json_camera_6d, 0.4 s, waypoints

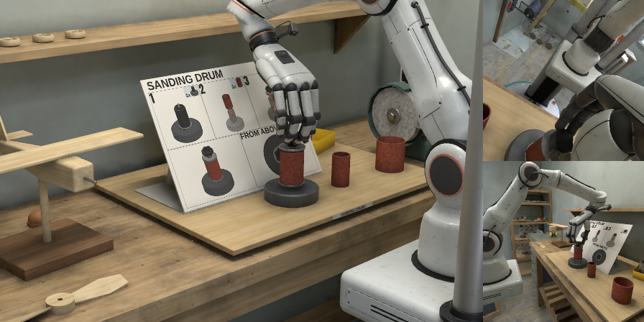R 115 -63 1758, 0 95 30, 59 24 -77, 34, tips 20 40 175, 30 93 178, 5 96 177, -18 91 173, -39 94 156. Base. Camera 660, 0 -95 -31
{"arm": {"position": [0.115, -0.063, 1.758], "rotation": [0.810, -0.178, 0.559, 0.586, 0.244, -0.773], "gripper": 0.034, "thumb": [0.020, 0.040, 0.175], "index": [0.030, 0.093, 0.178], "middle": [0.005, 0.096, 0.177], "ring": [-0.018, 0.091, 0.173], "little": [-0.039, 0.094, 0.156]}, "base": [0.000, 0.000, 0.000]}

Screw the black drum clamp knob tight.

{"arm": {"position": [0.115, -0.063, 1.758], "rotation": [0.803, -0.175, 0.569, 0.596, 0.240, -0.767], "gripper": 0.038, "thumb": [0.019, 0.037, 0.176], "index": [0.030, 0.095, 0.178], "middle": [0.005, 0.099, 0.178], "ring": [-0.018, 0.094, 0.173], "little": [-0.039, 0.097, 0.156]}, "base": [0.000, 0.000, 0.000]}
